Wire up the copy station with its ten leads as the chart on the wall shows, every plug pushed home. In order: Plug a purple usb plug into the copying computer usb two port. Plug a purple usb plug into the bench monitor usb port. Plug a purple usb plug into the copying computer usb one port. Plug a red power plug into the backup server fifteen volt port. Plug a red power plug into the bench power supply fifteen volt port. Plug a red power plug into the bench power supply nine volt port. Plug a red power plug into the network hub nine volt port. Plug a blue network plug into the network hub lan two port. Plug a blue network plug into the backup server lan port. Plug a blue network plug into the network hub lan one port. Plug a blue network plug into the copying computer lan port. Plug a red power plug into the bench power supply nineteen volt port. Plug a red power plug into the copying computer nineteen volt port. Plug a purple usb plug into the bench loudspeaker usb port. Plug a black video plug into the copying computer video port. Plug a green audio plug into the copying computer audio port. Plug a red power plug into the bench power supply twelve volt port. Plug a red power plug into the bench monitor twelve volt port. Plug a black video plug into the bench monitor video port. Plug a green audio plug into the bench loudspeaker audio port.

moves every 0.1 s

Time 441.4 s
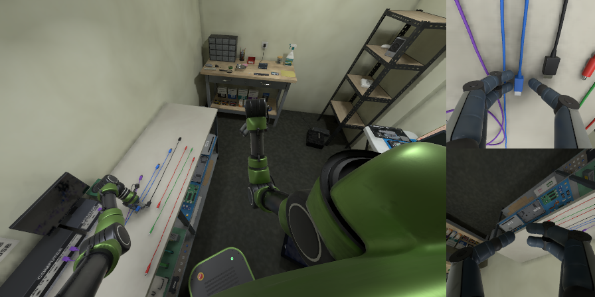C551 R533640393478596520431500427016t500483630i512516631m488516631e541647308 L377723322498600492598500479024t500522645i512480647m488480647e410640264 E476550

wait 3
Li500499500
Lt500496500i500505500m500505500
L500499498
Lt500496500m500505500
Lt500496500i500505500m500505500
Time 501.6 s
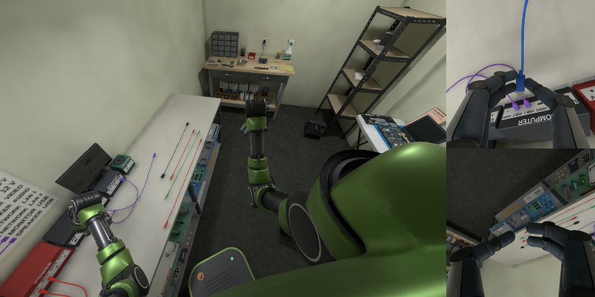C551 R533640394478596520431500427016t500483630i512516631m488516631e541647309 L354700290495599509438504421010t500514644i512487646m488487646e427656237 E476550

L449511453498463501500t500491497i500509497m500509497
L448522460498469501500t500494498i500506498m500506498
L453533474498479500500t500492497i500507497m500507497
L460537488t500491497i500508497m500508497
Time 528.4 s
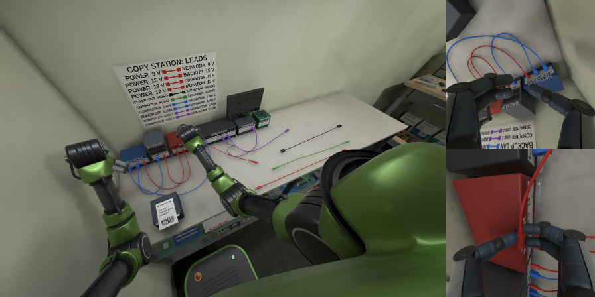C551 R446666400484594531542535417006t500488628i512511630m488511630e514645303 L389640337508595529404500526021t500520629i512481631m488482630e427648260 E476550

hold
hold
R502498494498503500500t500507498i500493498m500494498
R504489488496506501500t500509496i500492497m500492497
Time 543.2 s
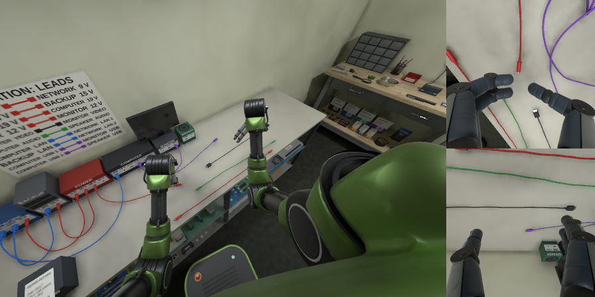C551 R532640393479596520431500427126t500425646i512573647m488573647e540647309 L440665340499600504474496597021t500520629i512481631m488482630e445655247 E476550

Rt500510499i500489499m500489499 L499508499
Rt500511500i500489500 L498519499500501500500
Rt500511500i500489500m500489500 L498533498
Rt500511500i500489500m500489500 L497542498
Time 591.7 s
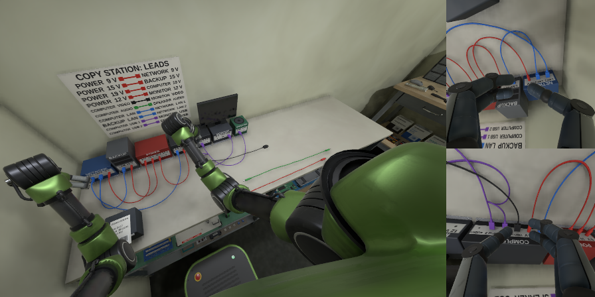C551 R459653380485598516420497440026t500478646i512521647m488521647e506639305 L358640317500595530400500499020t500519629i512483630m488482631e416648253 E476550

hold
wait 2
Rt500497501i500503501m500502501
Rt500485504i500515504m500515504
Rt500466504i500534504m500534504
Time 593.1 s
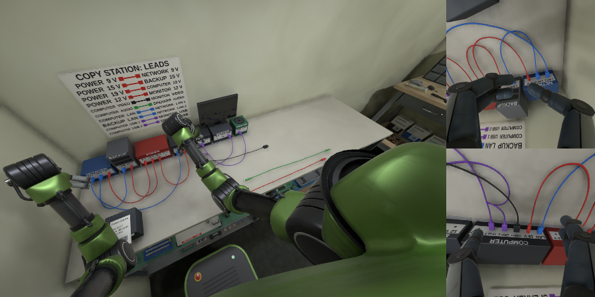C551 R459654379484598515421497439126t500427646i512572647m488572647e507640304 L358640317500595530400500499020t500519629i512483630m488482631e416648253 E476550

R524520474494479499500t500511500
R531524467494473498500t500510499i500490499m500490499
R537525461494468498500t500511499i500490499m500490499
R541524457495466498500t500511500i500489500m500489500
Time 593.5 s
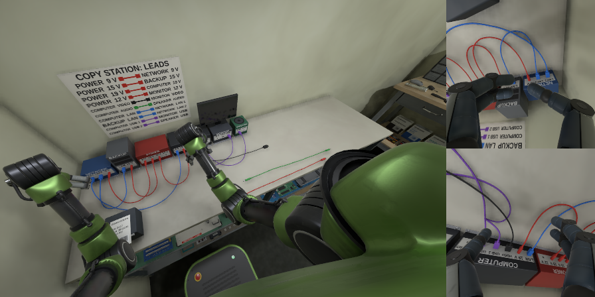C551 R469662368484599503444493418095t500444645i512556647m488556647e516648297 L358640317500595530400500499020t500519629i512483630m488482631e416648253 E476550

R543520455496464497500t500512500i500488500m500488500
R545517454498464497500t500513496i500488497m500488497
R545512453500463497500t500512493i500488494m500488494
R545508453502464497500t500513487i500487488m500487488
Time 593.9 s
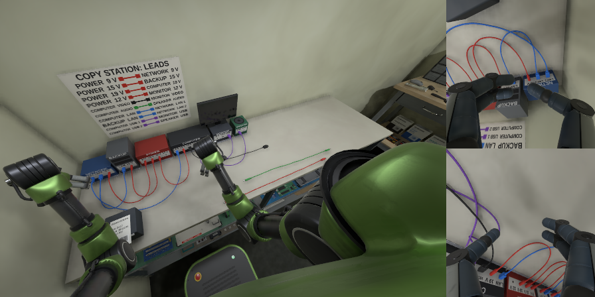C551 R483667353488599495481492402065t500459641i512541643m488541643e530656283 L358640317500595530400500499020t500519629i512483630m488482631e416647253 E476550

R545503454504464497500t500512487i500488486m500488486
R543499456506465497500t500511491i500489490m500489490
R538495460507469497500t500510495i500490494m500490494
R532492465507473497500t500509498i500490498m500490498
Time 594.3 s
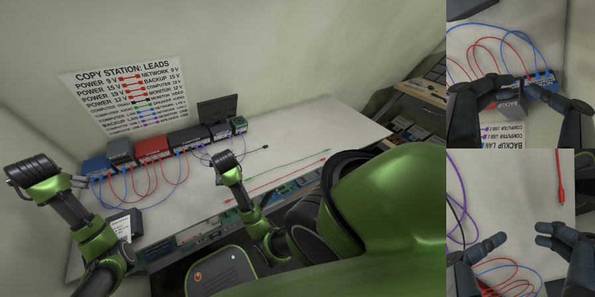C551 R496667339493600498518499402038t500472630i512527631m488527631e543660267 L358640317500595530400500499020t500519629i512483630m488482631e415647254 E476550

R524492473506480498500t500506499
R518493481505485498500t500507497i500495499m500495499
R511495489503491499500t500503500i500498500m500498500
Rt500504500i500496500m500496500
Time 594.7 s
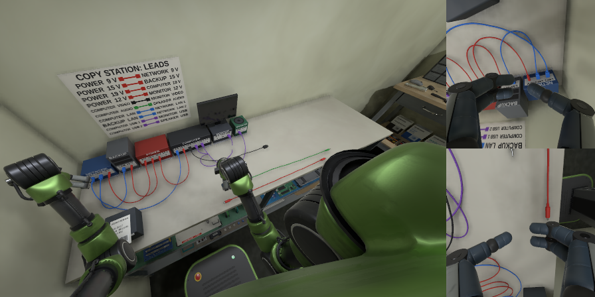C551 R502665334495600502534504406026t500479628i512521630m488521630e550660257 L358640317499595530400500499020t500519629i512483630m488482631e415647254 E476550

Rt500507497i500494498m500494498
Rt500502501i500498501m500498501
Rt500506497i500495498m500495498
Rt500512493i500490496m500490496
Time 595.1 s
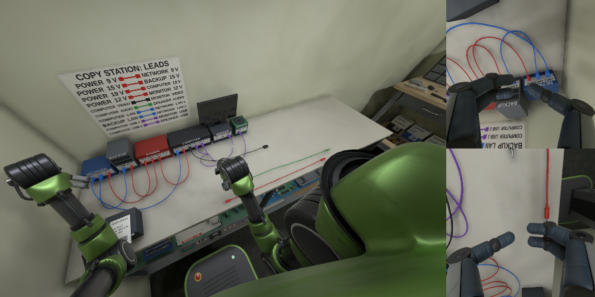C551 R502665333495600502535504406016t500484627i512516629m488516629e550660257 L358640317499595530400500499020t500519629i512483630m488482631e415647254 E476550

Rt500499502i500500501m500500501 B500496500
Ri500503502 B500484500
B500468500
Rt500496502 B501455500
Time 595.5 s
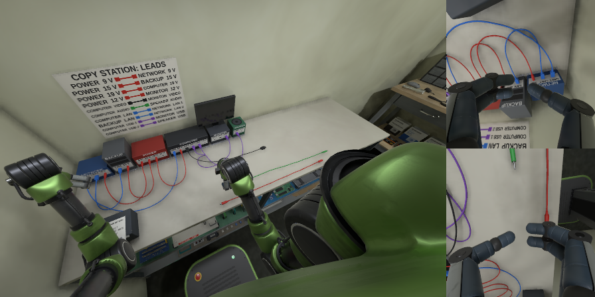C551 R504665334495600502535504406017t500483630i512517630m488517631e551660257 L360641318500595530400501499020t500519629i512483630m488482631e416648254 E476550

B501446500
B500443500
B500448500
B500459500
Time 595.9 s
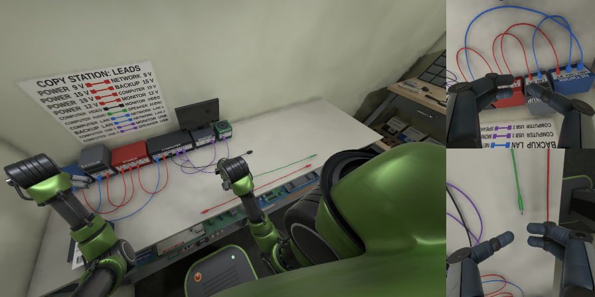C551 R501665333494600502535504406019t500482630i512517630m488517631e546660255 L357639317499596530400499499020t500519629i512483630m488482631e411647252 E476550

B501473501
hold
hold
hold
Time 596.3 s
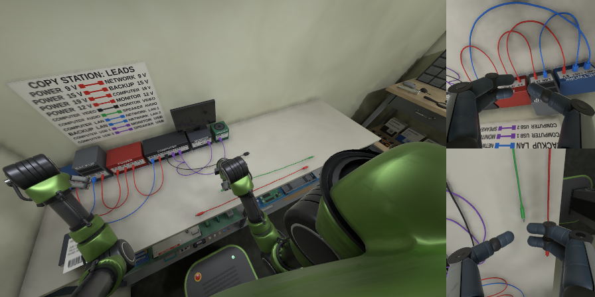C551 R502665333495600502535504406019t500482630i512517630m488517631e550660257 L358640317499595530400500498020t500519629i512483630m488482631e415647253 E476550

hold
hold
hold
R502500500
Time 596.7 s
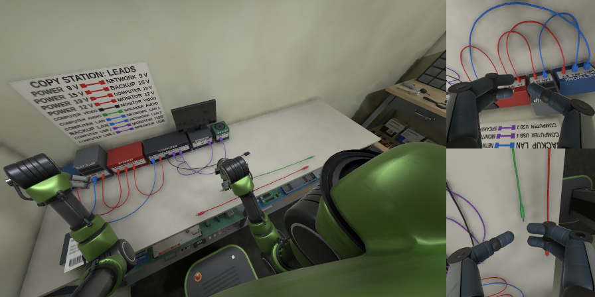C551 R502665333495600502535504406019t500482630i512517630m488517631e550660257 L358640317499595530400500499020t500519629i512483630m488482631e415647254 E476550

hold
hold
R501510499
R503522500
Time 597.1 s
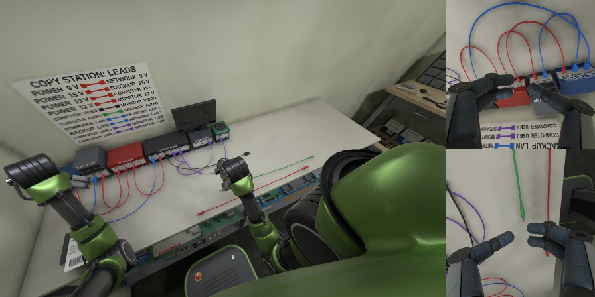C551 R502666333495600502535504406019t500482630i512517630m488517631e551660257 L358640317500595530400500499020t500519629i512483630m488482631e416647254 E476550

R505536500
R505544500
R504546500501499500500
R503543499
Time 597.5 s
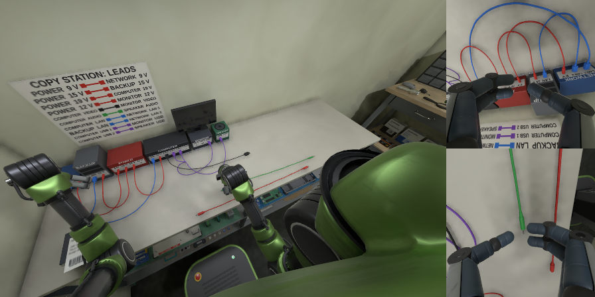C551 R503680334495600502535504407019t500482630i512517630m488517631e554659250 L358640317499595530400500499020t500519629i512483630m488482631e415647254 E476550

R502535499501499499500
R502526499501499499500
R503517500501497498500
R505510501502496497500
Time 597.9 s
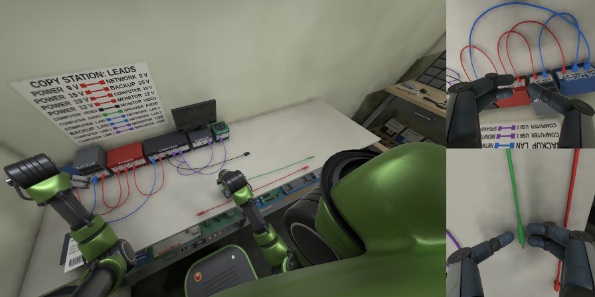C551 R504688334497600503537504407019t500482630i512517630m488517631e557658246 L358640317499595530400500499020t500519629i512483630m488482631e415647254 E476550

hold
R503502500501498498500
hold
Rt500499500
hold
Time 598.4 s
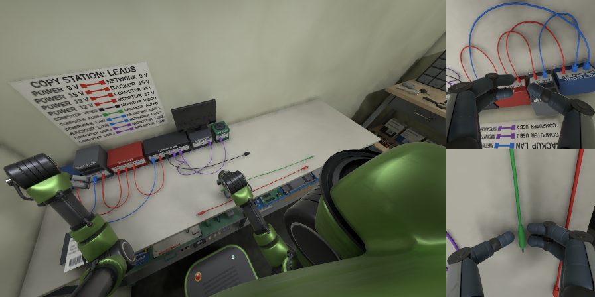C551 R505689334499600504540504408018t500482629i512517630m488517631e557658246 L358640317499595530400500499020t500519629i512483630m488482631e415647254 E476550

Rm500501500
R501501499t500504500i500495500m500495500
R500501499500499500500
R499501498
Rt500504500i500495500m500495500
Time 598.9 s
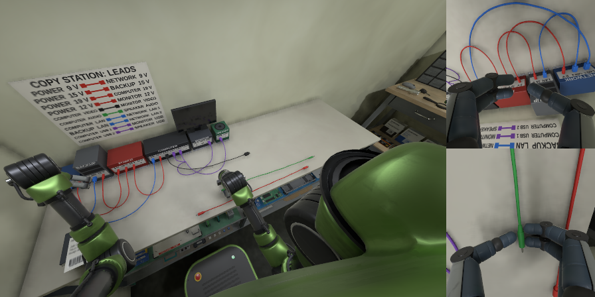C551 R504689334499600504540504409010t500486629i512513630m488512630e557658246 L358640317499595530400500499020t500519629i512483630m488482631e415647254 E476550

Rt500504501i500496501m500496501
Rt500504501i500496501m500496501
Rt500499501i500495500m500501500
Rt500500499i500499499m500499499
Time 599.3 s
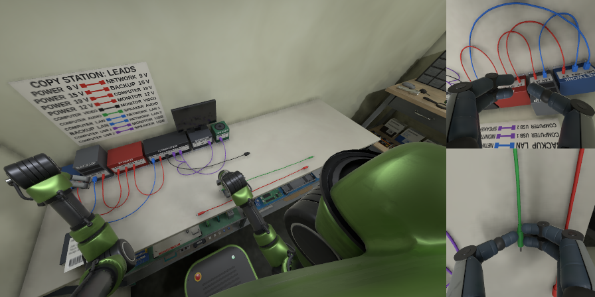C551 R504689334499600504541504409005t500488629i512510631m488510631e557658246 L358640317499595530400500499020t500519629i512483630m488482631e415647254 E476550

Rt500502498i500498498m500498498
Ri500499498
Rt500503499i500499499m500497499
hold
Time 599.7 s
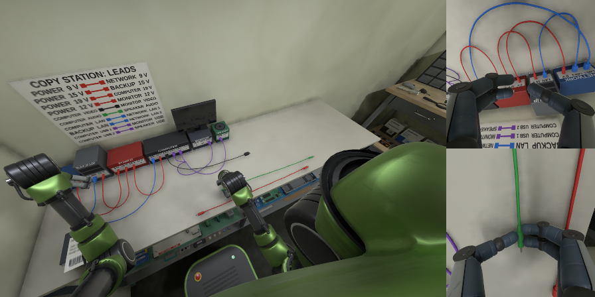C551 R504689334499600504541504409005t500488628i512509630m488510630e557658246 L358640317499595530400500499020t500519629i512483630m488482631e415647254 E476550

hold
hold
R501500499
R501499499
hold
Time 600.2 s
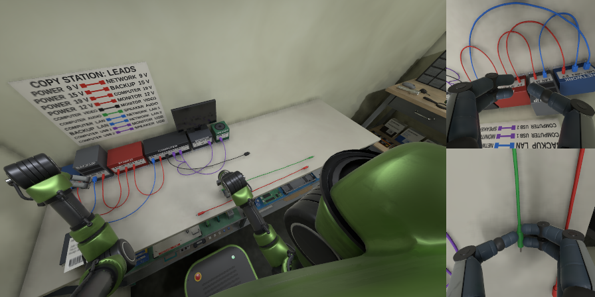C551 R504689334499600504541504409004t500488628i512509630m488510630e557658246 L358640317499595530400500499020t500519629i512483630m488482631e415647254 E476550

R501498499
R500497499
hold
R500497500
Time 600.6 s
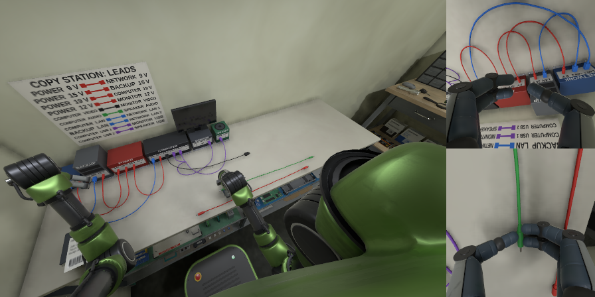C551 R504688334499600504541504409004t500488629i512509630m488510630e557658246 L358640317499595530400500499020t500519629i512483630m488482631e415647254 E476550

hold
R501499500
hold
hold
R496493498498501502500
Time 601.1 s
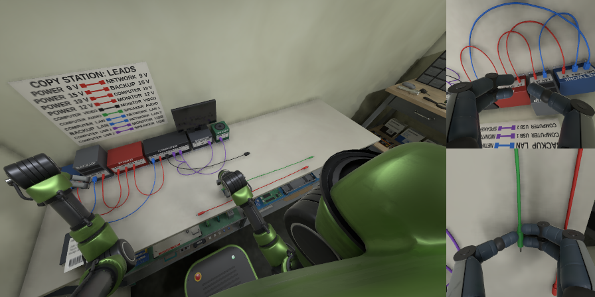C551 R504688334499600504541504409004t500488629i512509630m488510630e557658246 L358640317499595530400500499020t500519629i512483630m488482631e415647254 E476550

R490486497497502504500
R478477495495502506500
R466473494494502506500
R452471491494502507500
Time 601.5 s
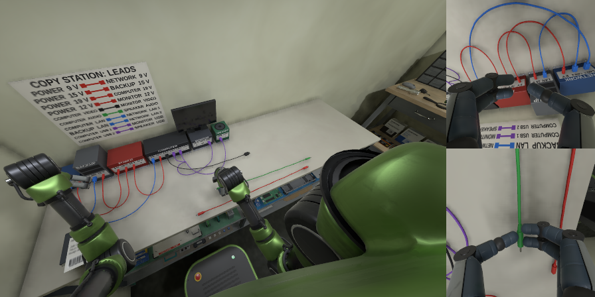C551 R498683333494600500539502408004t500488629i512509630m488510630e554659251 L358640317499595530400500499020t500519629i512483630m488482631e415647254 E476550

R441472490495501507500
R434473490496501507500
R431473492497501507500
R431472497497500507500
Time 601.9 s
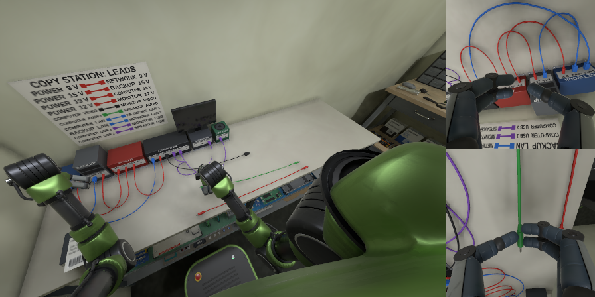C551 R475673330486599495537500407004t500488629i512509630m488510630e546660263 L358640317499595530400500499020t500519629i512483630m488482631e415647254 E476550

R433471502497500507500
R440472506497500507500
R449474508497500506500
R461478508498500505500
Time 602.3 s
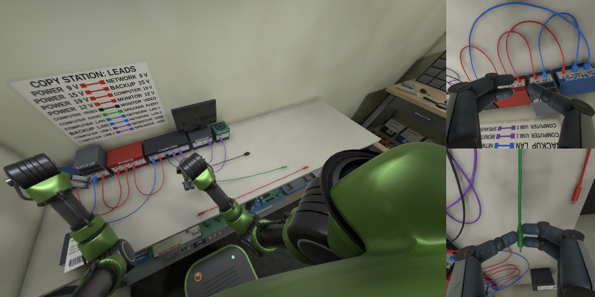C551 R458665331480598492537500407004t500488629i512509630m488510630e532658274 L358640317499595530400500499020t500519629i512483630m488482631e416647254 E476550

R473482507
R485489504
R493494502
R498497500500500501500
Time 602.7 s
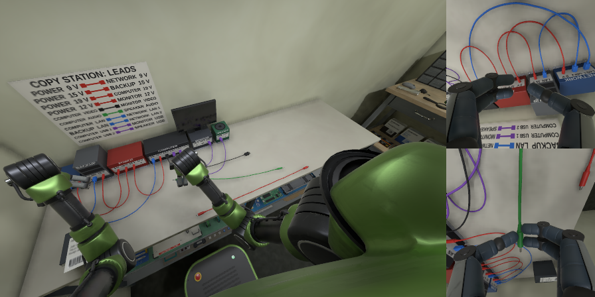C551 R450661333477597491537500407004t500488629i512509630m488510630e526656278 L358640317499595530400500499020t500519629i512483630m488482631e416647254 E476550

hold
hold
hold
R499500508502500501500
R496501517504500501500
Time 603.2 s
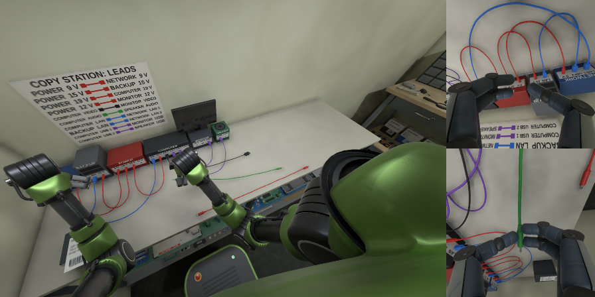C551 R450661333477597491537500407004t500488629i512509630m488510630e525656279 L358640317500595530400500499020t500519629i512483630m488482631e416647254 E476550

R492501528506499501500
R490501536508499501500
R488500547510499502500
R488500554512500502500
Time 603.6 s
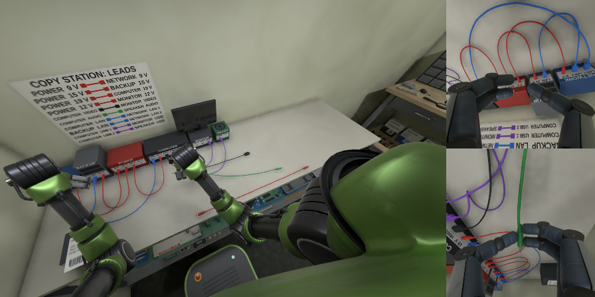C551 R447661343476597497538506408004t500488629i512509630m488510630e523655282 L358640317499595530400500499020t500519629i512483630m488482631e416648254 E476550

R488500561514500502500
R490500564515500501500
R492500567516500500500
R493500567516500500500
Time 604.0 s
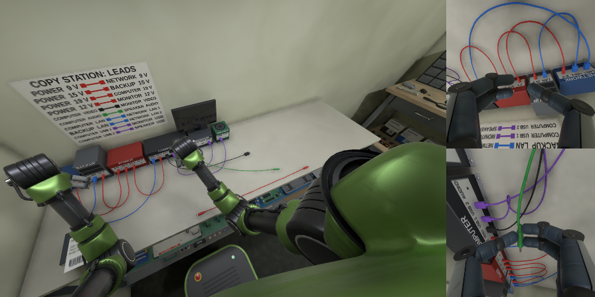C551 R443662365475596512538522410004t500488629i512509630m488510630e519652289 L358640317499595530400500499020t500519629i512483630m488482631e416647253 E476550

R495500565516501499500
R497501561515501498500
R498502554514501497500
R499505545512501497500
